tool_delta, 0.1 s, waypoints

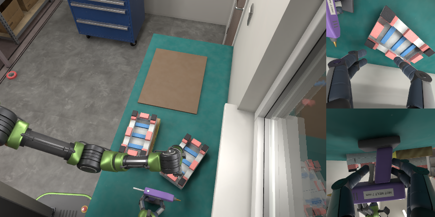R -38 1241 280, 19 42 89, -97 -4 23, 46, tips 0 -34 145, 12 31 147, -12 28 147. L 87 1128 400, 21 98 -3, 11 1 99, 61, tips 0 39 145, 12 -39 147, -12 -38 147. Base. Camera 1302, 1 84 54, 100 -1 0

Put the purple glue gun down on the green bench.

R500501501500500500502t500499500i500502500m500502500 L500500500500501499501t500501500i500500500m500500500 B500499501
